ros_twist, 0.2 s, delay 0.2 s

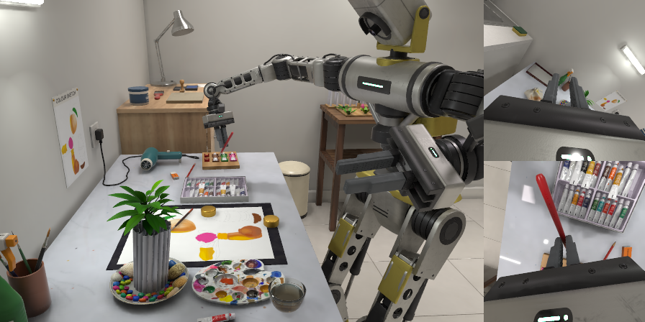R 304 -563 135, -8 33 -94, 99 14 -3, 8. L 497 396 386, 96 -28 -10, -20 -86 47, 22. Base. Camera 812 762 572, -38 -86 -34, -91 40 0

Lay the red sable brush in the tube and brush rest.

right_twist: {linear: {x: 0.008, y: -0.303, z: -0.046}, angular: {x: -1.31, y: 0.10, z: -0.66}}
right_gripper: {position: 0.000}
left_twist: {linear: {x: 0.000, y: 0.000, z: 0.000}, angular: {x: 0.00, y: 0.00, z: 0.00}}
left_gripper: {position: 0.022}
cmd_vel: {linear: {x: 0.000, y: 0.000}, angular: {z: 0.00}}
